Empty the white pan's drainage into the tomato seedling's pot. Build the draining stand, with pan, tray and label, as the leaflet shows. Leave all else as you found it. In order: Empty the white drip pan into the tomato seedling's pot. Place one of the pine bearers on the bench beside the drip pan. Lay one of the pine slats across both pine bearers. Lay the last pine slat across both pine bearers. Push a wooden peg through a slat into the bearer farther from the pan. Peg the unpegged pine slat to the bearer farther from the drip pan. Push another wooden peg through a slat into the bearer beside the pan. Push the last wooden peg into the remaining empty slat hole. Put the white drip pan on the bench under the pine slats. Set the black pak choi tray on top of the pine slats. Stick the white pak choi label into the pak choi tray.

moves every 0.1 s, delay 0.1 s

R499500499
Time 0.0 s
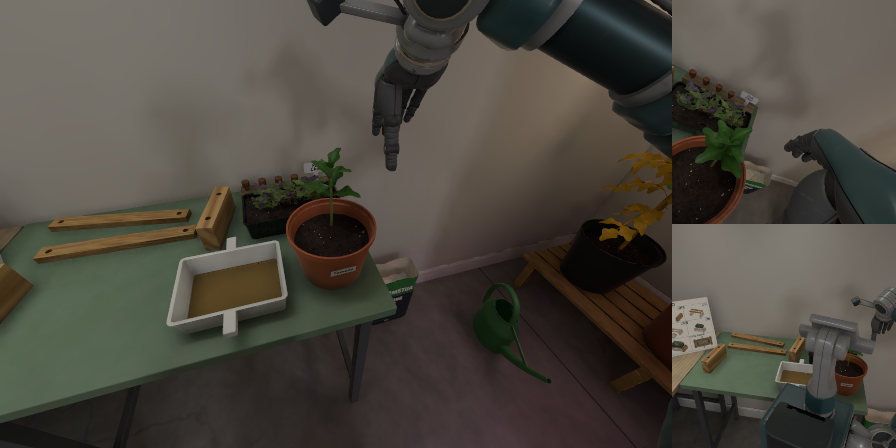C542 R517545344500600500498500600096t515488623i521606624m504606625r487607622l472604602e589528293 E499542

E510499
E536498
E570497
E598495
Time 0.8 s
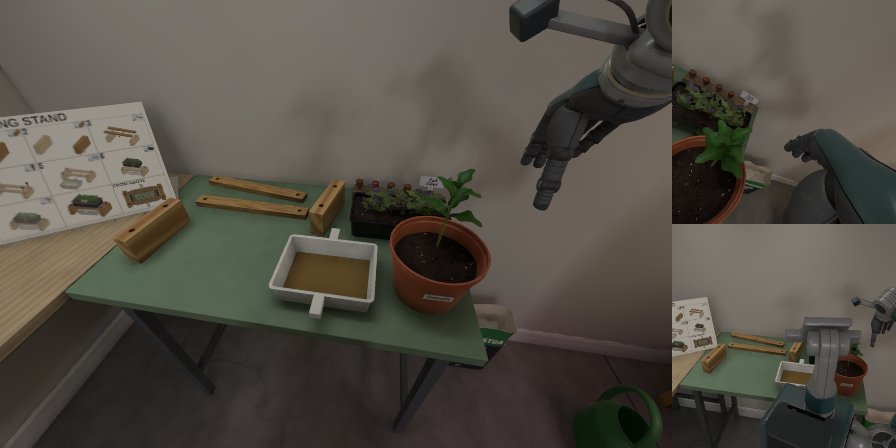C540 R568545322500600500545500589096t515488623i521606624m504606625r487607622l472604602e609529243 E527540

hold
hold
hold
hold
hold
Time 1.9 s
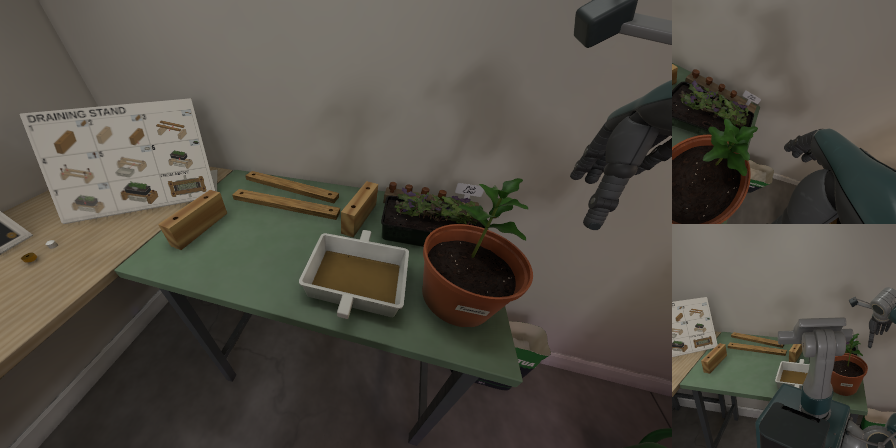C540 R574545316499600500552501586096t515488623i521606624m504606625r487607622l472604602e608528235 E531540

B463549489
B460552488
R500500500 B459554487
B460552488
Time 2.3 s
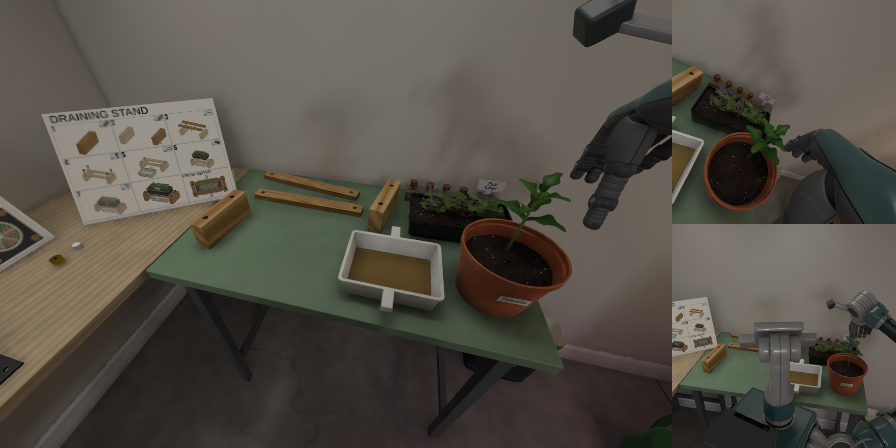C540 R575545316500600500552500586096t515488623i521606624m504606625r487607622l472604602e609529235 E531540

B463549488
B467543490
B473536491
B480526494
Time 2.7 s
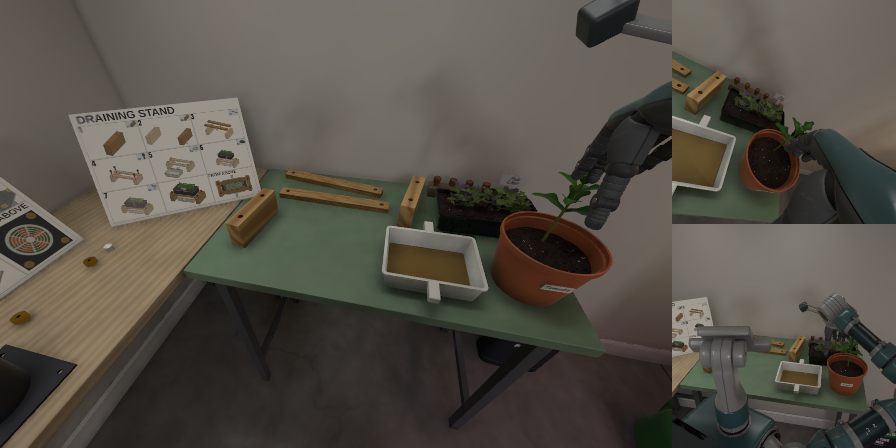C540 R575545317500600500552500586096t515488623i521606624m504606625r487607622l472604602e610529235 E531540

B488515497
hold
hold
hold
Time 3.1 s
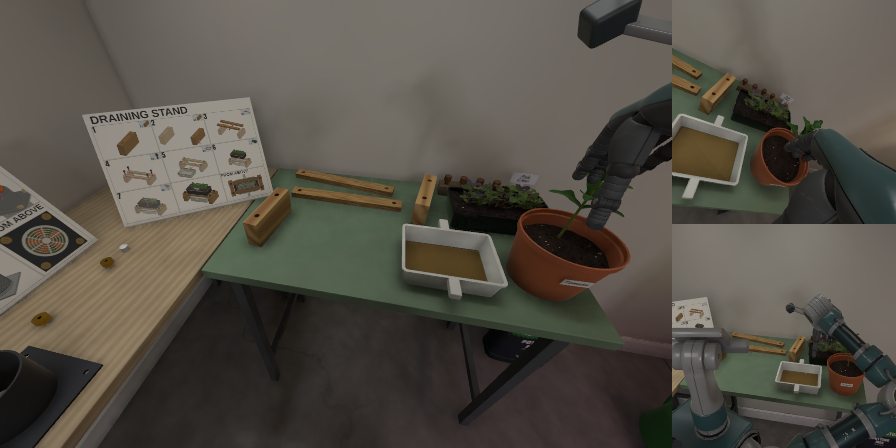C540 R576545317500600500552500586096t515488623i521606624m504606625r487607622l472604602e610529235 E531540

hold
hold
hold
hold
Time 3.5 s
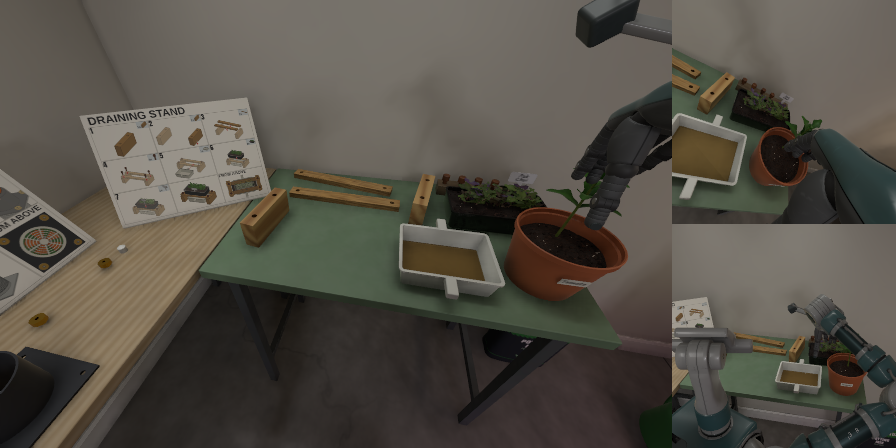C540 R575545316500600500552500586096t515488623i521606624m504606625r487607622l472604602e609529235 E531540

hold
R497507502502498499500t500501500i500499500m500499500r500499500l500499500
R494517505504495498500t500506501i500494501m500493500r500493500l500495503
R491530510506490496500t500512501i500489501m500488500r500488500l500492504
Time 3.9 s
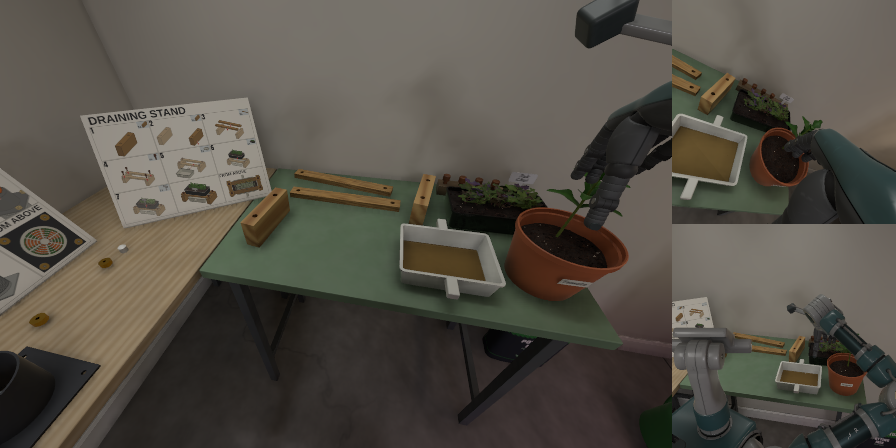C540 R575546317500600501551499586096t515488623i521605624m504606625r487606622l472604602e610529235 E531540

R489539513508487495500t500515501i500486501m500488500r500488500
R487545515510486495500t500513500i500488500m500488500r500488500l501493503
R487546515511486496500t500512500i500489500m500488500r500488500l501493503e510529492
R487546515511485497500t500513500i500489500m500488500r500488500l500489503
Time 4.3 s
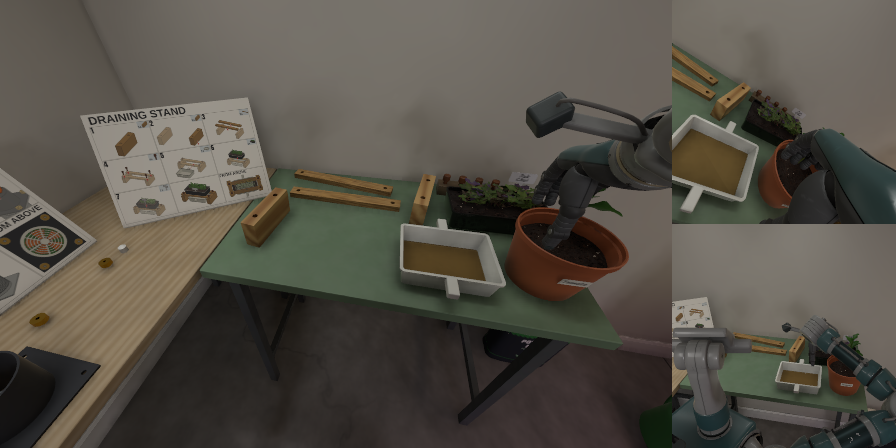C540 R571561322505599512536487592072t515504624i521590626m504592625r488592622l472595607e613539234 E531540

R488547515512485497500t500513500i500488500m500488500r500488500l500486502
R488548515512485498500t500510500i500489500m500488500r500489500l500488500
R488548514512485498500t500508499i500496499m500497499r500495500l500493499
R489548513511486499500t500498500i500498500m500499500l500502500
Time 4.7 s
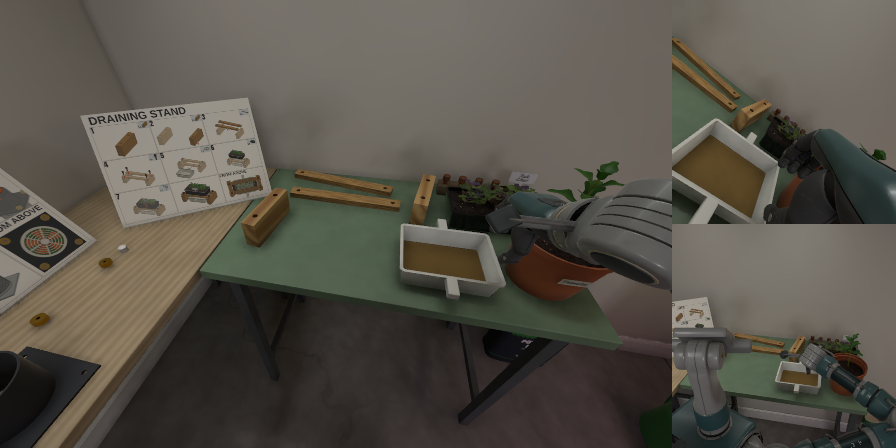C540 R567580330505596529515471594043t515519624i521575626m504576625r488577622l473580610e616552231 E531540

R491546511509488499500t500498500i500499500m500499500r500498500l500498500e501533493
R494538508506493500500t501512498i500491499m500495500l500497500e499524497
R496527503503497500500t500501500i500499500m500498500l500499500
R498514500t500508499i500496500m500498500l500498500
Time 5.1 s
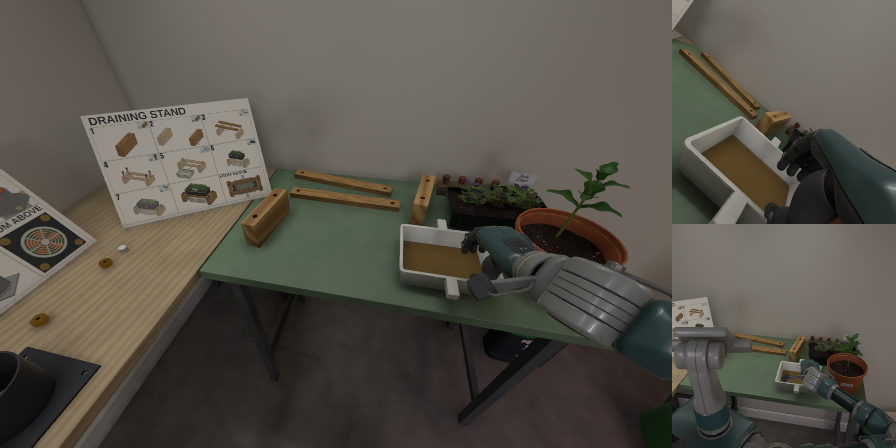C540 R563598335500591541500459591036t515522624i521571625m504573625r488573622l473577609e616565229 E531540

R499504500t499495501i500503500m500500501
Ri500502500
hold
Rt500498500m500500499
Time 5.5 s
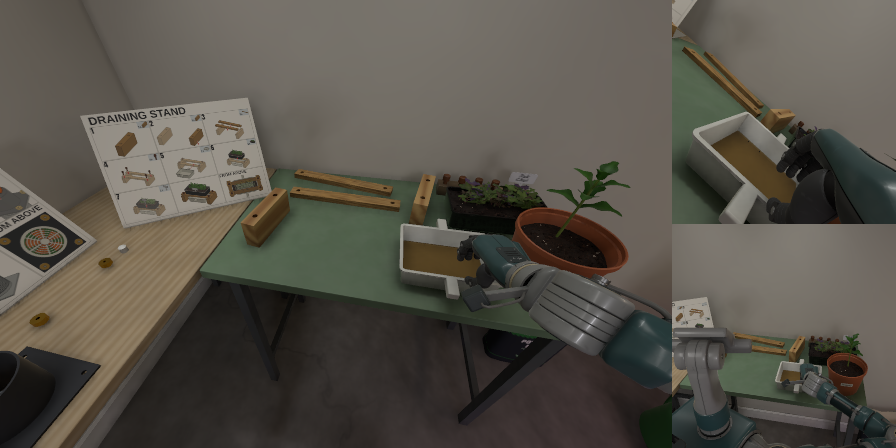C540 R563602335500591542499458591034t515523624i521571625m504572626r488573622l472575609e616568229 E531540

hold
hold
R498498500
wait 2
R499500499
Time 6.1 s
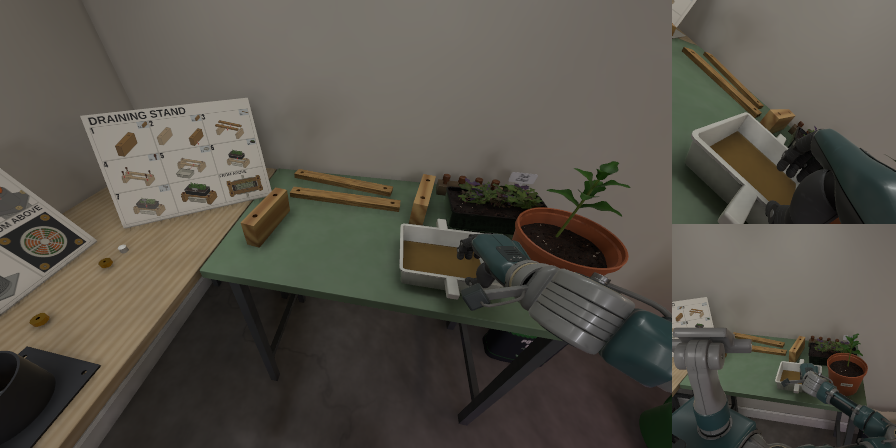C540 R563601335500591542499458591036t515521624i521572625m504572625r488573622l472575609e616567229 E531540

hold
R500502497
R501507495
R501513493
R500517495
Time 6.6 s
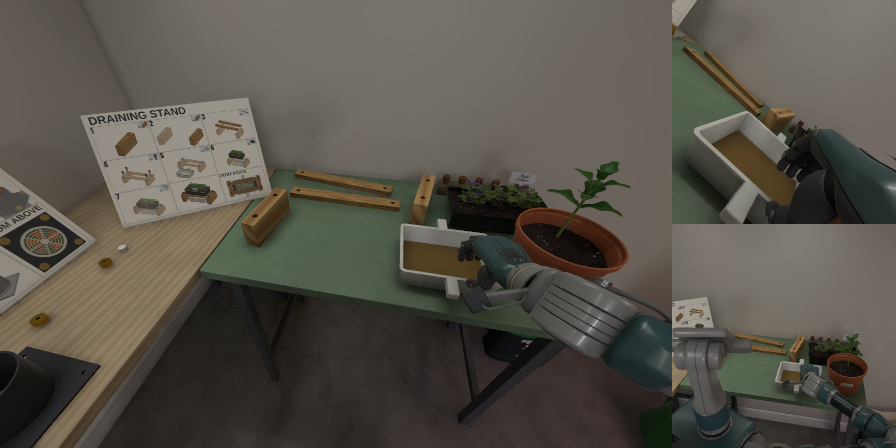C540 R564602334500591542499458591036t515521624i521572625m504572625r488573622l472575609e617568228 E531540

R499518497
R499518499
R499513500
hold
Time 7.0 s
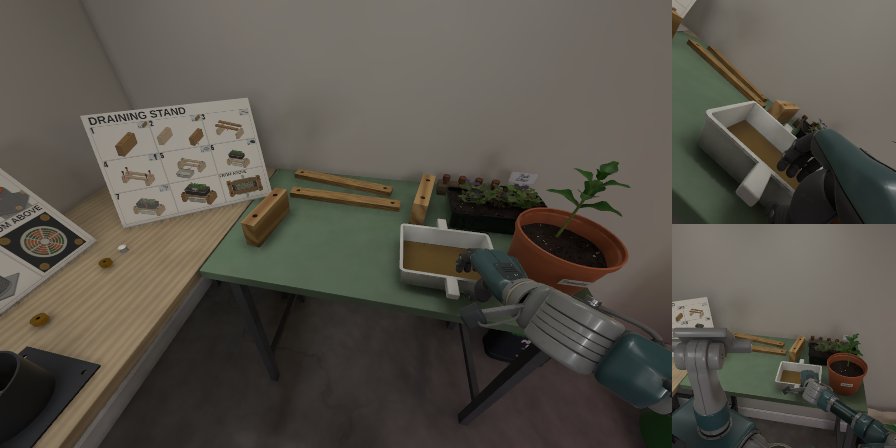C540 R564610333500591542500458591036t515521624i521572625m504572625r488573622l472575609e616573226 E531540

hold
hold
Rt500505500i500496500m500496500r500495500l500495500
hold
Ri500496500m500496500r500495500l500495500
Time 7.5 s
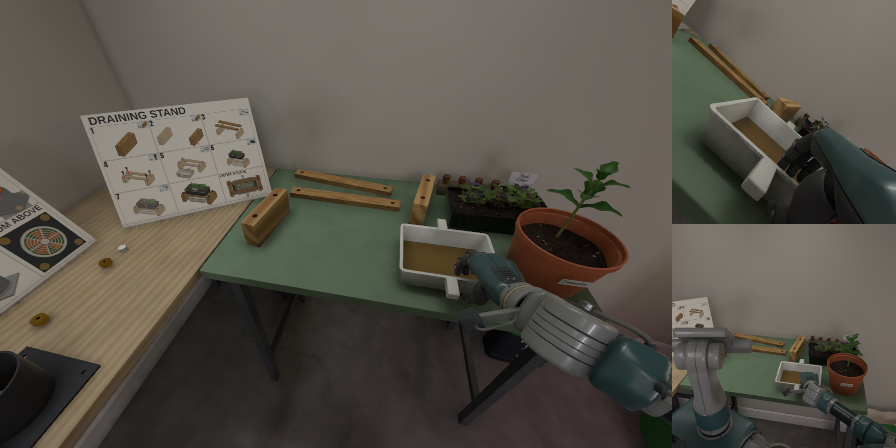C540 R564611333500591542499458591034t515522624i521571625m504571625r488572622l472574609e616574226 E531540

Rt500504500i500496500m500496500r500495500l500495500
Ri500496500m500496500r500495500l500495500
Rt500504500i500496500m500496500r500495500l500495500
Rt500504500i500496500m500496500r500495500l500495500
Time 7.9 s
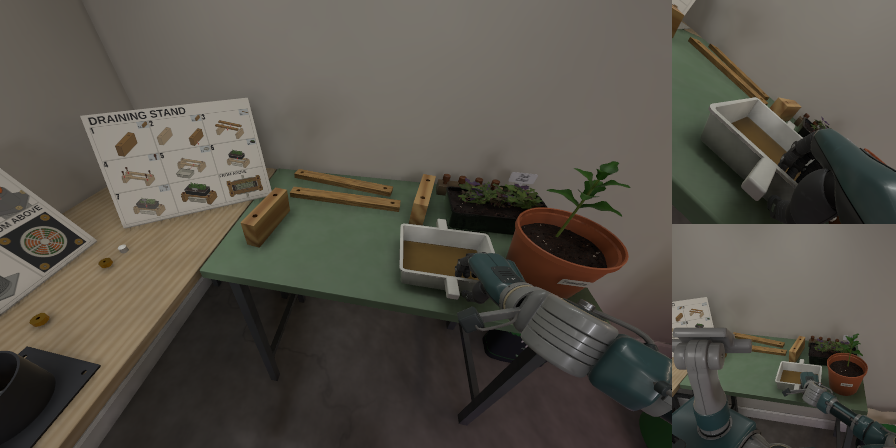C540 R564611333500591542499458591023t515528624i521566625m504566625r488564622l472567609e616573226 E531540

Rt500504500i500496500m500496500r500495500l500495500
Rt500504500i500495500m500496500r500495500l500494500
Rt500504500i500495500m500496500r500494500l500494500
Rt500504500i500495500m500496500r500494500l500494500
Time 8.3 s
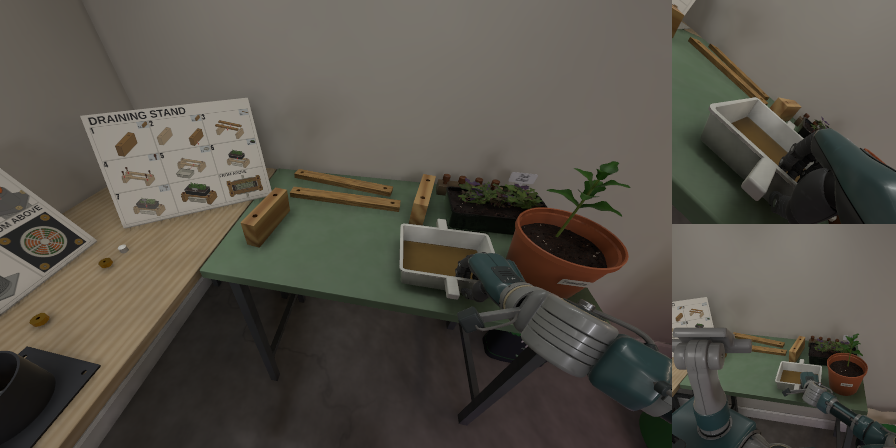C540 R564611333500591542499458591014t515532624i521560625m504561625r488558622l472560609e616573226 E531540

Rt500504500i500495500m500496500r500494500l501495500
Rt500504500i500495500m500496500
Rt500504500i500495500m500496500
Rt500499500i500499500m500495500
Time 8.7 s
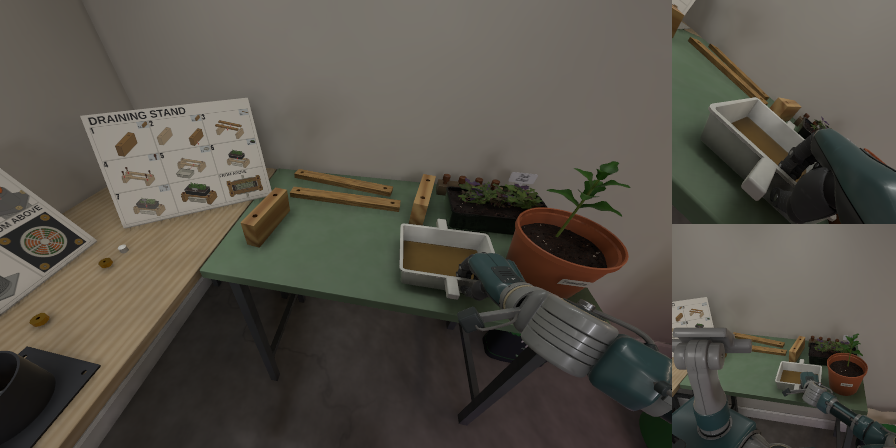C540 R564611333500591542499458591004t515537624i521555626m504556625r488551622l473553609e616573226 E531540

Rt500502499i500497499m500501500r500498500l500498500
Rt501516494i499490496m500498498l500497500
Rt503530487i498483493m500495497
Rt505537480i498478489m501491495
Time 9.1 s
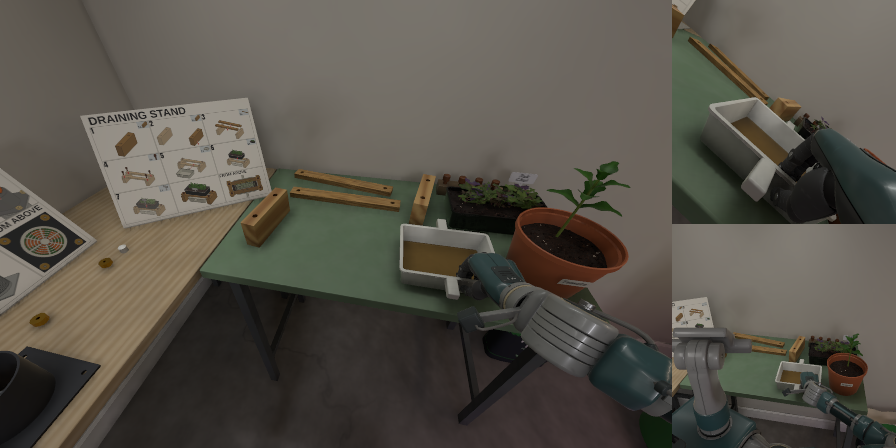C540 R564611333500591542499458591001t515538624i521554626m504553625r488549622l473551610e616573226 E531540

Rr501493497
Ri501476488r501492496l501497499
Rt504533482m500492496
Rr502495497l500498499
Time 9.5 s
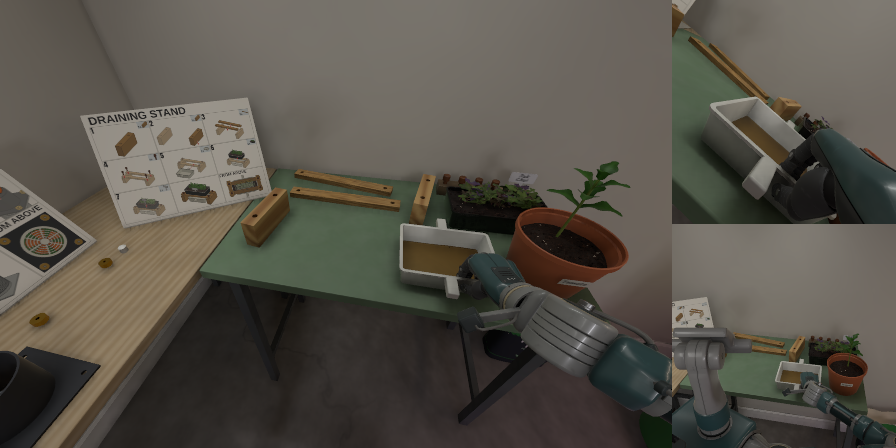C540 R564611333500591541499459591000t516541623i521554626m505552624r487549622l473550609e616573226 E531540

Rt504534481r502496498
hold
R499494499
R499484500
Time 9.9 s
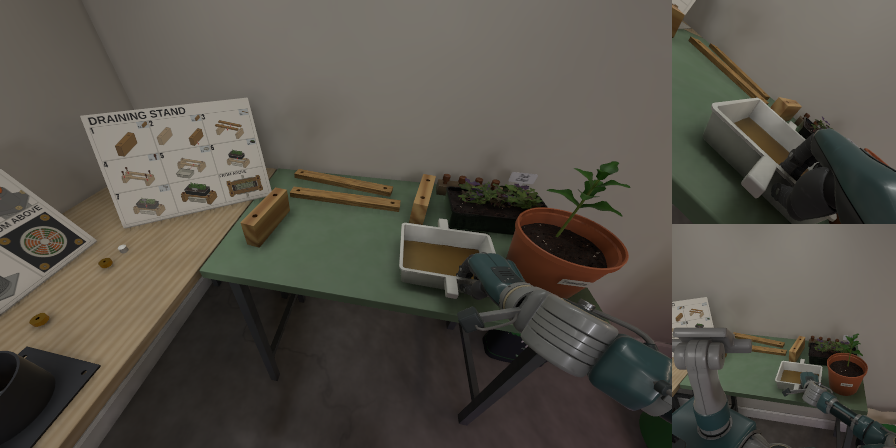C540 R564611333500591541499459591000t516541623i521554626m505551624r488548622l473549609e616573226 E531540

R499473500e503481500
R498464500e504477499
R498459499
R499457500
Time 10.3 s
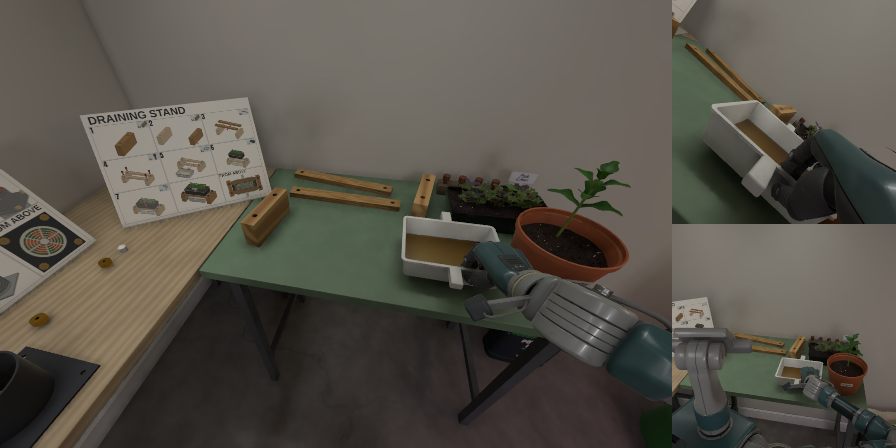C540 R564602333500591541499459591000t516541623i521554626m505551624r488548622l473549609e617567227 E531540

R499457500
R499458500
R499460498
R500461493501500501500e501480492
